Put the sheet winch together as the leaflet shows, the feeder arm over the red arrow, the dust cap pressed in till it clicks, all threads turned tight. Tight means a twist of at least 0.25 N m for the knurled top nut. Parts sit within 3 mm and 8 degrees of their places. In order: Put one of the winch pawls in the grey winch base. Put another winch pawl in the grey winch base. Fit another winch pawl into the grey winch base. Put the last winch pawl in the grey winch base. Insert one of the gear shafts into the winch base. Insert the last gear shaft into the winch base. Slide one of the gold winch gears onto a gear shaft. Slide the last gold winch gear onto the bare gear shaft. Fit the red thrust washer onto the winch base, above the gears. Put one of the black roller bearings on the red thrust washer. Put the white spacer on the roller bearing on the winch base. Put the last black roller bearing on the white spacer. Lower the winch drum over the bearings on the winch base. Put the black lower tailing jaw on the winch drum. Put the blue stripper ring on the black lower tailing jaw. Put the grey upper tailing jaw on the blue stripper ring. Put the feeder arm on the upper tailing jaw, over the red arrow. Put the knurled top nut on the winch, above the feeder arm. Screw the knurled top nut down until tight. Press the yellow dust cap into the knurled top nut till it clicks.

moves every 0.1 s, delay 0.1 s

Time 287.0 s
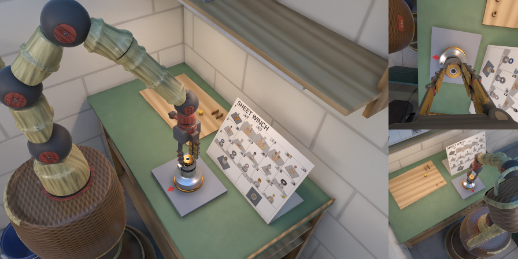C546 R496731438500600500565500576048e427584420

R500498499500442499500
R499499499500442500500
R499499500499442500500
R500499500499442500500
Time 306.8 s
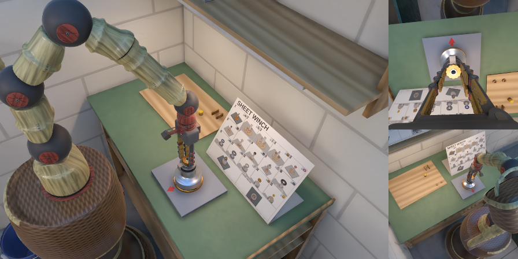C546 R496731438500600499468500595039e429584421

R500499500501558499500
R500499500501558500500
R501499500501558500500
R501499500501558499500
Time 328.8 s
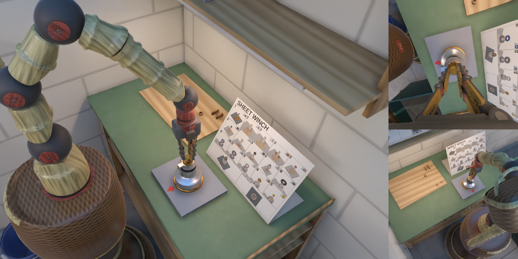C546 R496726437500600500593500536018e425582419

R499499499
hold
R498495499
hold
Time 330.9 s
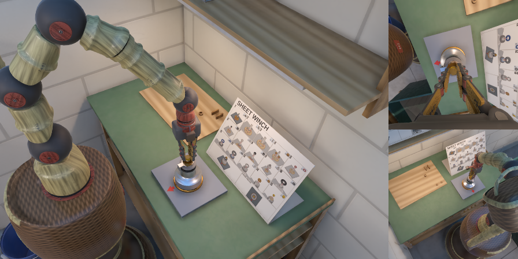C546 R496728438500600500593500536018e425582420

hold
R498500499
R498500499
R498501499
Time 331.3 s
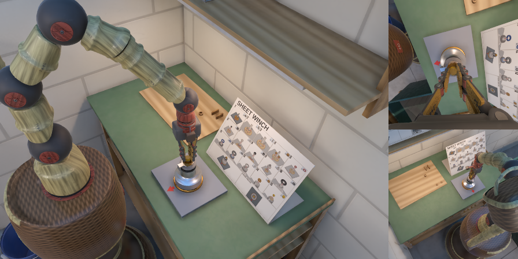C546 R496728438500600500593500536018e426583420

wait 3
R499502499
hold
R499501499
hold
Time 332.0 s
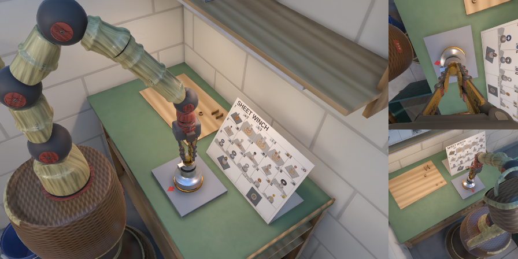C546 R496728438500600500593500536018e426583420

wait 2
R498501499
hold
R498501500
R499501500
R499501499
R499501498
hold
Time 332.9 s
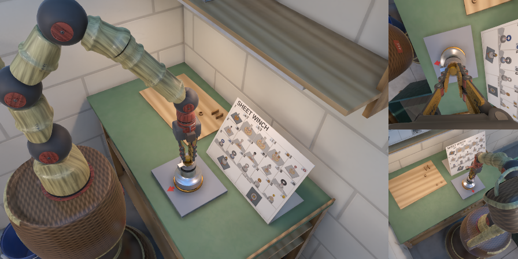C546 R496728438500600500593500536018e426583420

R499501498
R499501497
R498501497
R497501498
R496501498
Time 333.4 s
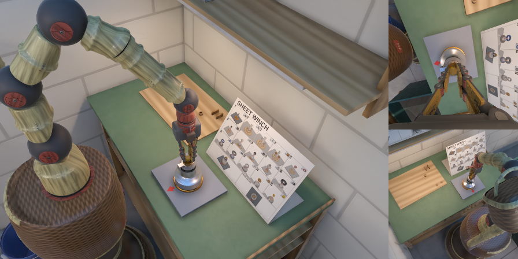C546 R496728437500600500593499536018e426583420

hold
R496501499
R495501500
R496501500
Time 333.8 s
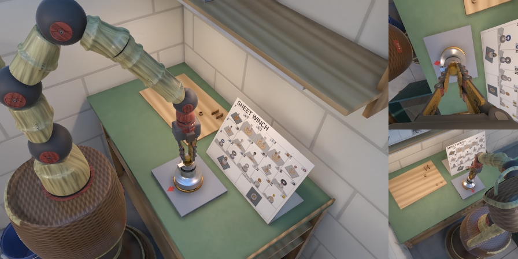C546 R496728438501600500593499536018e425582420

R496502500
R497502501
R498502501
R499501500
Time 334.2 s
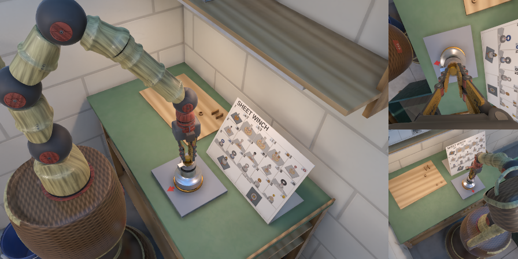C546 R496728438501600500593500536018e426583420

R500502500
hold
R500501499
R500501500
hold
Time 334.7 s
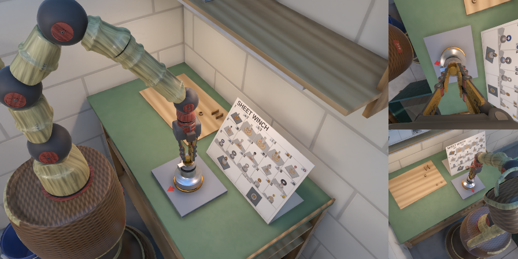C546 R496728438500600500593500536018e426583420

R501501499
R501500498
R501500498
R501501497
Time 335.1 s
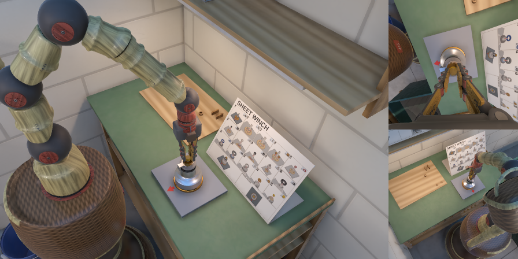C546 R496728438500600500593500536018e427583420

R502500497
R502500496
R501500495
R501500494
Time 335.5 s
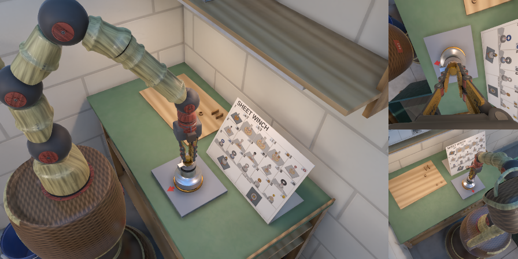C546 R496728437499600500593501536018e427583420

R500500496500500500500
R499500498
R499500499500500500500
R499499500
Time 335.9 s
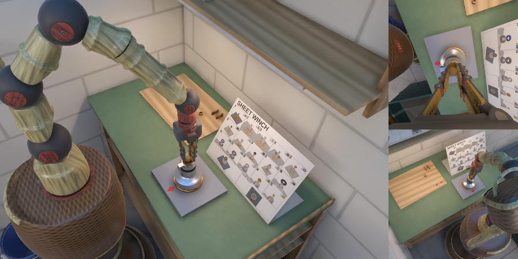C546 R496728437499600501593500536018e427583419

R498497501
hold
R499499501
R499501501
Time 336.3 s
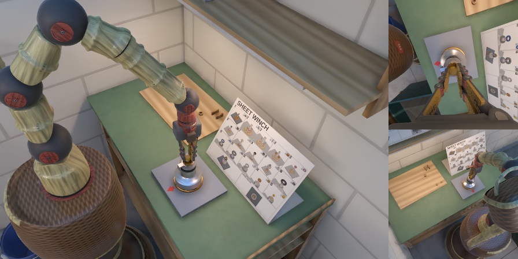C546 R496728438499600501593500536018e426583420

R499501501
R499501501
R499501500
hold
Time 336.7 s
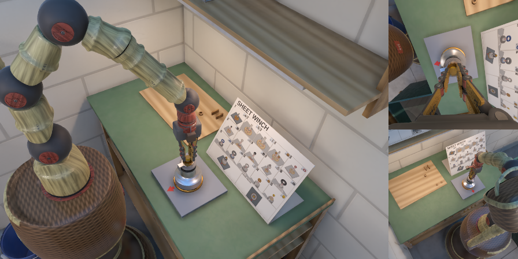C546 R496728438499600501593500536018e427583420

hold
R498501499
R497501500
R496501500
R496501499
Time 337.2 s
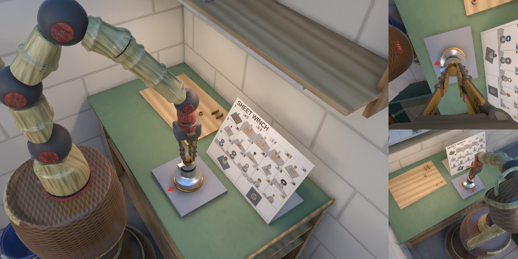C546 R496728438500600501593500536018e426583420

R495501500
R494501500
R493501501
hold
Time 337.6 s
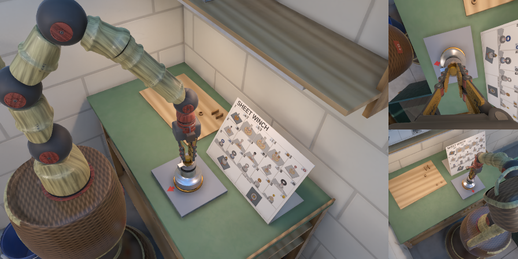C546 R496728438500600501593499536018e425582419

R494502501
R496502500500500501500
R498503499500500500500
R499502499
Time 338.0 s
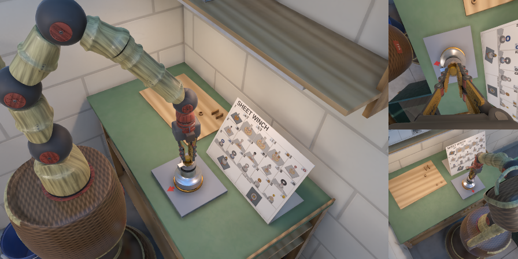C546 R496728438501600501593499537018e425582420

R500501499
R500499499
R501500499
hold
